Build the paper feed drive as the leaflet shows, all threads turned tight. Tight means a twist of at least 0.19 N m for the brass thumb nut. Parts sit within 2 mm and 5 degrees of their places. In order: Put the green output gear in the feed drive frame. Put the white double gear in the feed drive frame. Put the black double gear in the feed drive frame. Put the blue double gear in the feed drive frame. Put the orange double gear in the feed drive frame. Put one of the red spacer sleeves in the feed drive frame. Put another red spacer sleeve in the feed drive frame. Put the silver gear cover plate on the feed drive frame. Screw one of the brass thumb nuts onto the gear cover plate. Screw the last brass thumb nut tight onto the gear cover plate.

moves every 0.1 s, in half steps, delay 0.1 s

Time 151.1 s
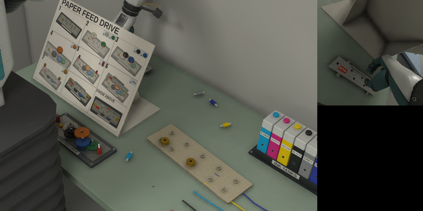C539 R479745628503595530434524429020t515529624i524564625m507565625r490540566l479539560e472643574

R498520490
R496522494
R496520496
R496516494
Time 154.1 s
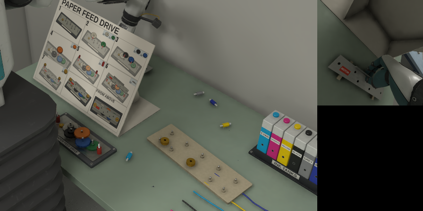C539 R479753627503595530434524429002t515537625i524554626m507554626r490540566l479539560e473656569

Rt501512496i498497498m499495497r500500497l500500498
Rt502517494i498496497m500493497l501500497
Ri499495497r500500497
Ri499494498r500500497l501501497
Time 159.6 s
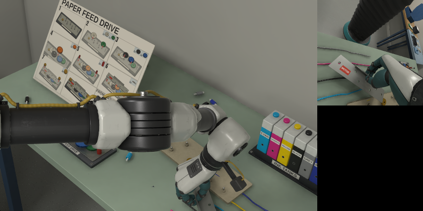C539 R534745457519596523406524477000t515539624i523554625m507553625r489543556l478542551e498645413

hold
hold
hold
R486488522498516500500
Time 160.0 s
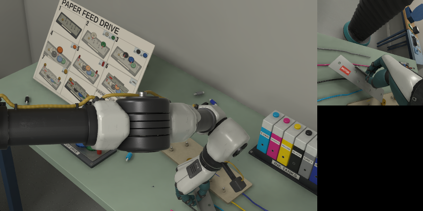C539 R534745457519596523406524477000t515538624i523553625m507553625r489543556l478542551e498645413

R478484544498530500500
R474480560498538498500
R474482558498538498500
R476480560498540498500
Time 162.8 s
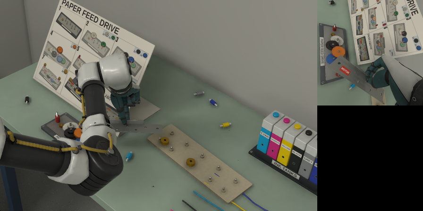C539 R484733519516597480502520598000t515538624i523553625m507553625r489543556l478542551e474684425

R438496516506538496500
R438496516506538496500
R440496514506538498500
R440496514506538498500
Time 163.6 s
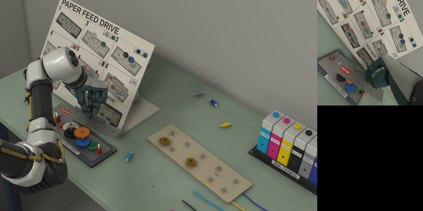C539 R460734526509598481553511584000t515538624i523553625m507553625r489543556l478542551e445698434

R466544506504526498500
R482534502502516498500
R494510500
hold
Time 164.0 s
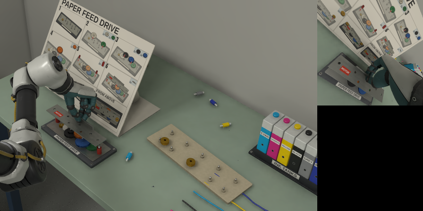C539 R454741527507598482566509575000t515538624i523553625m507553625r489543556l478542551e434699437

hold
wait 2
Rt501513496i499495498
hold
hold
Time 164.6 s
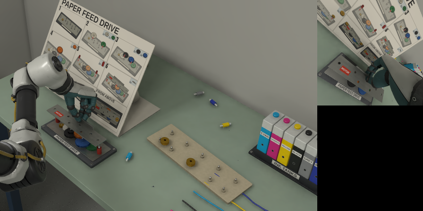C539 R454741527508598482566509575000t515538624i523553625m507553625r489543556l478542551e433699437

hold
hold
R502498496
R504498496
hold
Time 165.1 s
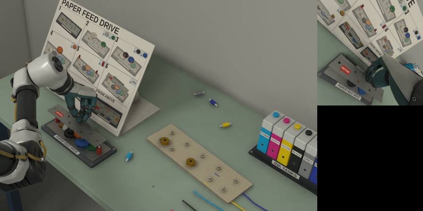C539 R454741527508598482566509575000t515539624i523554625m507553625r489543556l478542551e434699437

hold
hold
R500502500
R502508500502498500500
R502506500
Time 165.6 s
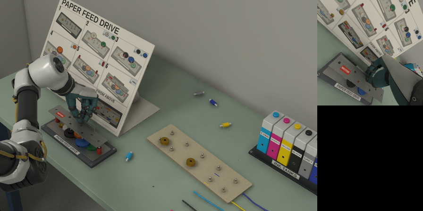C539 R455742528508598482566508575000t515539624i523554625m507553625r489543556l478542551e434699437

hold
hold
hold
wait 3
R498496498
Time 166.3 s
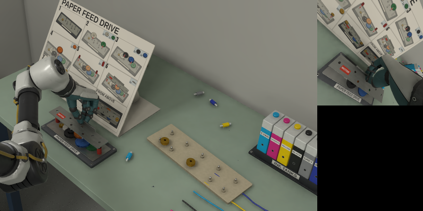C539 R455743528508598483565508576000t515539624i523554625m507553625r489543556l478542551e434699436

R496496498
R494498498500500498500
R496504498
R498508498
R500508498
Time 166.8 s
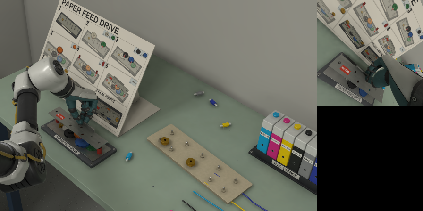C539 R455744528509598483565508576000t515539624i523554625m507553625r489543556l478542551e433700437

R498508498
R498508498
R498508496
hold
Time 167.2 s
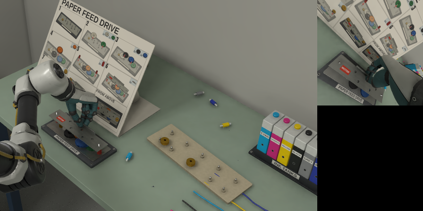C539 R455746528509598483565508576000t515539624i523554625m507553625r489543556l478542551e433700436

hold
R498496498
hold
hold
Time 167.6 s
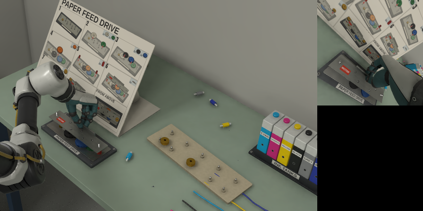C539 R455747528509598483565508576000t515539624i523554625m507553625r489543556l478542551e433700436

hold
hold
Rt500507498i500497499m499495498
Rt500501500i500499500m500499500
Rt500498500i500502500m500502500
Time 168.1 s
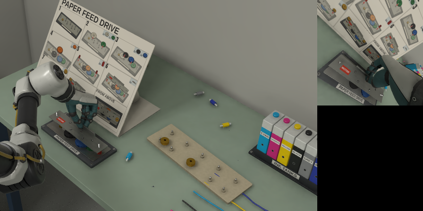C539 R455747528509598483565508576000t515538624i524554625m506553626r489543556l478542551e433700436

Rt500497500i500504500m500504500
Rt500493499i500508499m500510499r500499501l500499501
Rt500492500i500509500m500510500r500499502l501498504
Rt500494500m500507500r500498506
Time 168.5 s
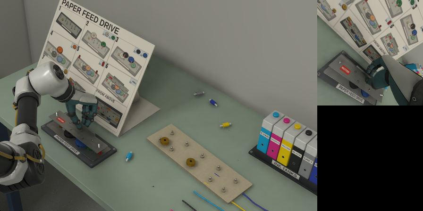C539 R455747528509598483565508576012t515533624i524560625m506560625r490542556l478542551e433700436

Rr500499504l501498505
Rr500499507l500500503
Rl500500503
R500484498t500495500i500505500m500505500r500499503
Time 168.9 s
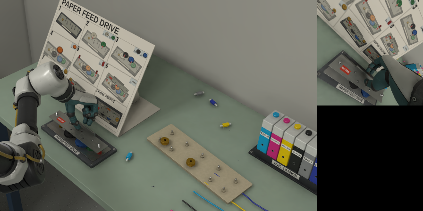C539 R455747528508598483565508576021t515529624i524565625m506564625r490541563l478540557e433700436

R502458498r500500502
R518442492502504500500l501500501
R554448478504508502500
R588466464506512502500m500501500
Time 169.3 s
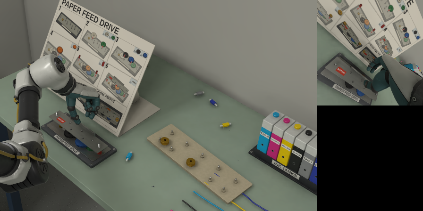C539 R457740527508598484566507575030t515524624i524569625m506569625r490540566l478540558e435699436

R608484458508512502500l500499501
R610494458508512502500
R610498458508514500500
R608498460508514500500
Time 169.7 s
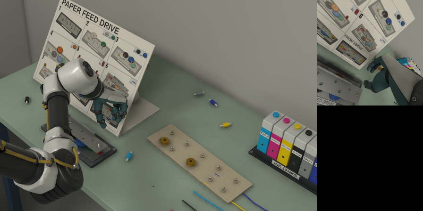C539 R478737520505599488572504569031t515524624i524569625m506570625r490540566l478539559e453697428

R608498458508512500500
R610496458508512502500
R610498458508512502500
R610498460508514502500
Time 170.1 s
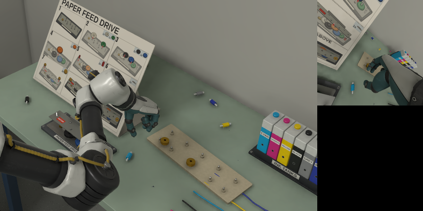C539 R500738512504600493578502563031t515524624i524569625m506570625r490540566l478539560e473689419

R608498460508514500500
R610500460508514500500
R608504458508512500500
R594512464508510500500
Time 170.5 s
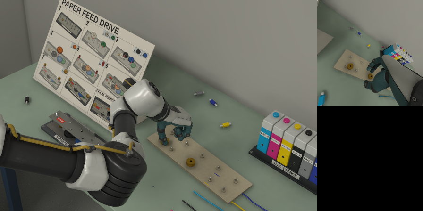C539 R523739504502600498584499555031t515524624i524569625m506570625r490540566l478539560e486676412

R558526476506508500500
R524534488
R502522496
R496506500
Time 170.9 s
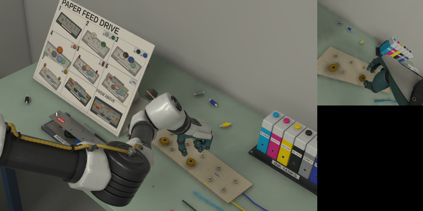C539 R534744500502600501586498551031t515524624i524569625m506570625r490540566l478539560e488674411

hold
hold
hold
hold
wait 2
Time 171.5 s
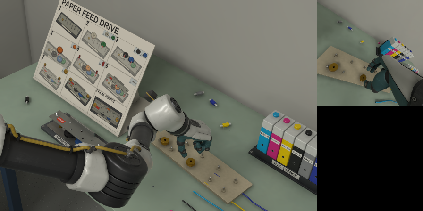C539 R534745501502600501586498551031t515524624i524569625m506570625r490540566l478539560e487676412

hold
R496494500
hold
hold
R496496498
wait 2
R500512498
R502528498
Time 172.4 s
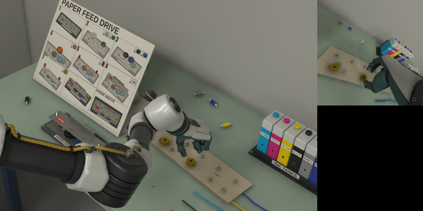C539 R534745501502600501586497551031t515524624i524569625m506570625r490540566l478539560e486677412

R500534498
R500528498
R498522498
R496518498
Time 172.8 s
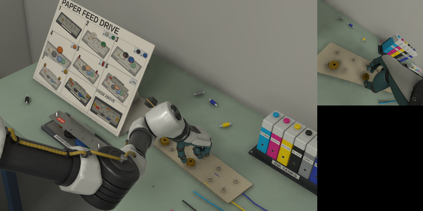C539 R534751501502600501586498551031t515524624i524569625m506570625r490540566l478539560e482681414

R496512498
R498508498
R498502498
hold
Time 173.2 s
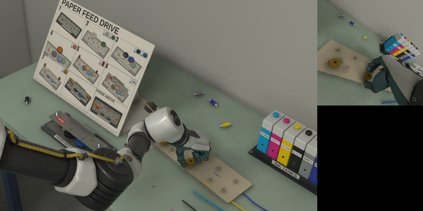C539 R534755501502600501586498551031t515524624i524569625m506570625r490540566l478539560e479683415

hold
Rt500505500i500495500m500495500
hold
R498496498t500505500i500495500m500495500
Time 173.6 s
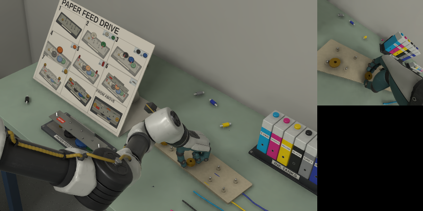C539 R534755501502600501586498551026t515526624i524567625m506568625r490540566l478539560e479684416

Rt500504500i500495500m500495500
Rt500499500i500495500m500494500
Rt500501500i500499500m500499500
Rt500507498i500499499m500498498r500500499l501500499
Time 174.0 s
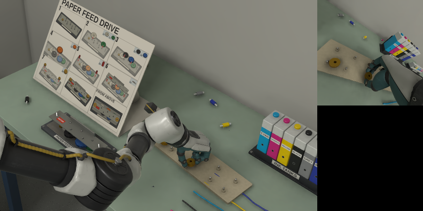C539 R534755501502600501586498551021t515527625i524562626m506563626r490540566l478539560e479684416

Rt501513497i499498499m500498498r500500497l501501498
Rt501514496i499496498m500495497l501501497
Rt501511497i499495498r500500497
Rt501511497i499494498m499493498r500500497l501500498
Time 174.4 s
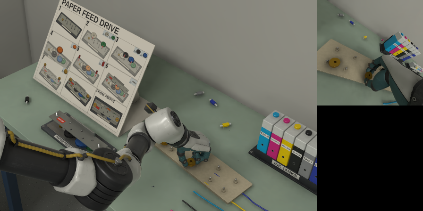C539 R534755501502600501586498551019t515530624i524563625m507564625r490540564l479540557e479684416

Rr500500497l500500498
Rr500500497l500500498
hold
R498488498t500511497m500494498r500501497l500501498
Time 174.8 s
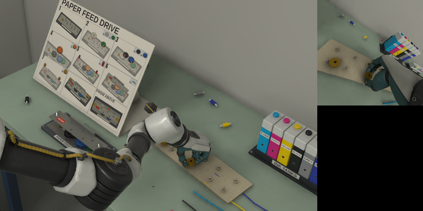C539 R534755501502600501586498551018t516530624i524563625m506564625r490540560l479540555e479684416

R498474498
R488450500500498500500
R470428502500492500500r500501498l500501498
R442428506500484500500
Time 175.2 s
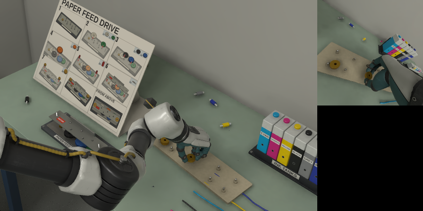C539 R533749501502600502585497552019t516530624i524563625m506564625r490541558l478541553e482681413

R412450506500478500500
R392472508500476500500t499511497r500501499
R388482510498476500500
R388484514498476502500
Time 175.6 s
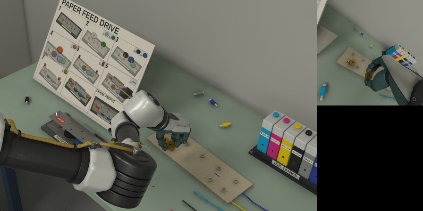C539 R516741502503600502577497564018t515530624i524563625m506564626r490542556l478542551e491671407

R390484512500476502500
R390484512500476502500
R390486510500474500500
R388486512500474500500
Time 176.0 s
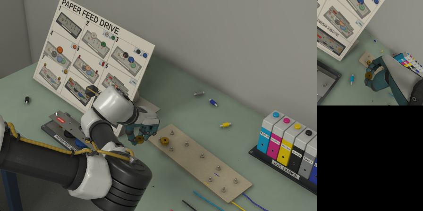C539 R494738505502600502565497576018t515530624i524563625m506564626r490542556l478542551e489675405

R390488512500476500500
R400500512500478500500
R412524510500480500500
R438534506500484500500
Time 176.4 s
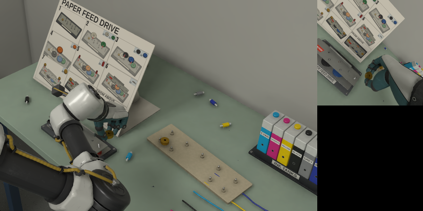C539 R471738507502600502551497586018t515530624i524563625m506564626r490542556l478542551e475692405

R470520502
hold
R500498500
hold
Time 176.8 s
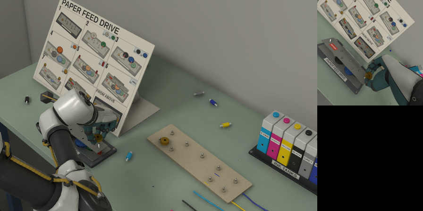C539 R468741508502600502547497588018t515530624i524563625m506564626r490542556l478542551e470696405

hold
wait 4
R502498500
hold
hold
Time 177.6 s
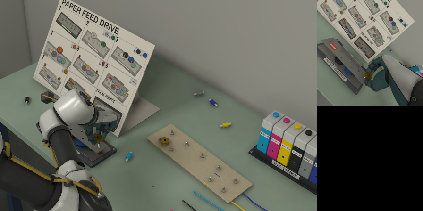C539 R468742508501600503547497588018t515530624i524563625m506564626r490542556l478542551e470696405

hold
R500504500
R502510500
R500510500
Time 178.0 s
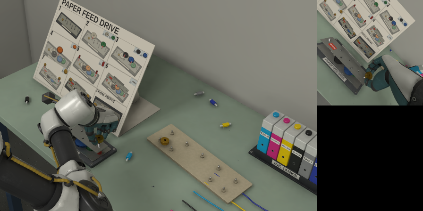C539 R468743508501600502547497588018t515530624i524563625m506564626r490542556l478542551e470696405

hold
hold
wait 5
R496498498
R496500498
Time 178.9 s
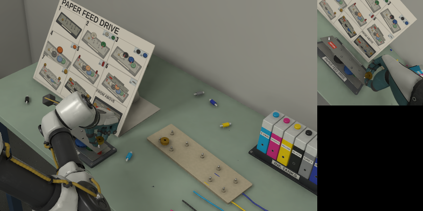C539 R469744508501600503547497588018t515530624i524563625m506564626r490542556l478542551e470696405

R496506498
R498510500
R498510500
R496506500
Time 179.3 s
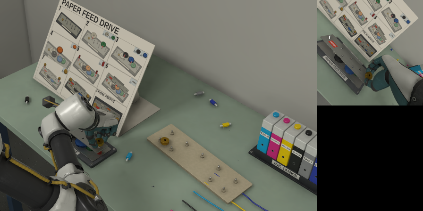C539 R468746508501600502547497588018t515530624i524563625m506564626r490542556l478542551e468697404

Rt501511497i499495499m500493497
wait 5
Rt500505499i500497500m500496499
Rt501500500i500499500m500499500
Rt500498500i500502500m500502500
Rt500497500i500503500m500503500
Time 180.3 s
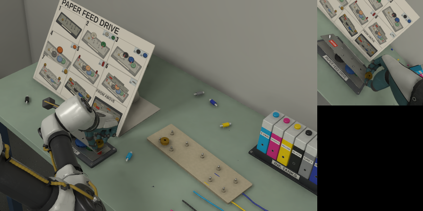C539 R468746508501600503547497588020t515529624i524563626m506565626r490542556l478542551e468698404

hold
Rt500499500
Ri500501500r500499501l500499501
Rm500500499r500499504l500500503
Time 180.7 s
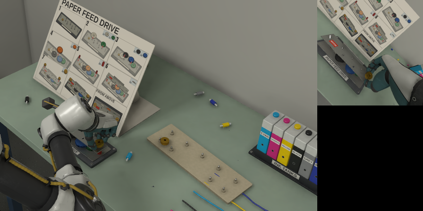C539 R468746508501600503547497588025t515527624i524566626m506567626r490542556l478542551e468698404

R484496500l500499503
R458496502r500499507l501498506
R458494500
R484496496m501496499r500499503
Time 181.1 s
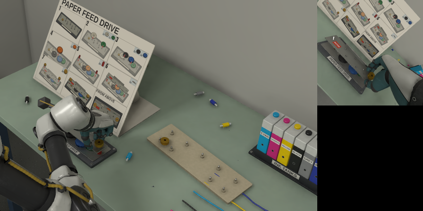C539 R463746508501600503547497588027t515527624i524567626m506571626r490541564l479539557e463701405

R514496490m501495499r500500501
R528498484m500494499
R532498480m499493498
R532500478498502500500m498491497
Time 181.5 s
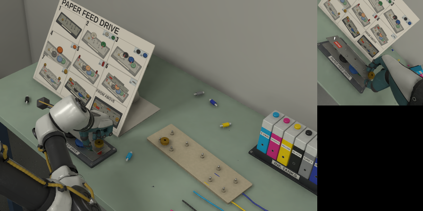C539 R466746507501600503547497588028t515527624i524567626m508573627r490540564l479539558e466699404

R528498476m499489497
R526498474i499496499
R522498492i498493498m500499500
R516498528i498491498m500503501
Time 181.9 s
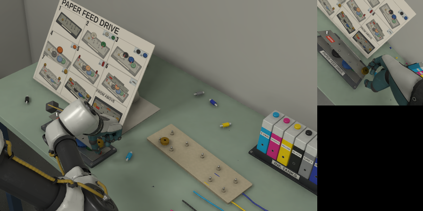C539 R472746503501600502548497588026t515527624i525573627m506563624r490541564l479539558e474694401

R502496548i499493498m500504501
R480496538i500499500m500503501r500500501l500500501
R466498524i501502500
R462496524t504502500i501503501
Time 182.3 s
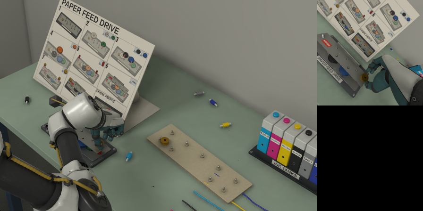C539 R471746509501600501548498588028t510523624i523565625m506567625r490541565l479539559e470696406

R458496514t508505500
R450496488t509510499
R462498470
R492498474t500501500
